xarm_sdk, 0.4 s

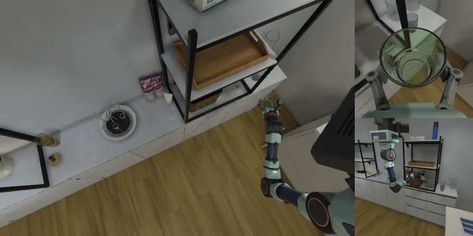R 448 -285 268, 64 -58 -50, -67 -74 0, 79. Base. Camera 303 376 1224, 30 -11 -95, -43 -90 -3
arm.set_servo_cartesian([448.4, -284.6, 268.2, -179.7, -59.9, -42.3])
arm.set_gripper_position(697)
base.move(0.0, 0.0, 0.0)

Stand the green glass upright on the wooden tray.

arm.set_servo_cartesian([469.7, -275.3, 306.5, -179.8, -59.9, -42.3])
arm.set_gripper_position(612)
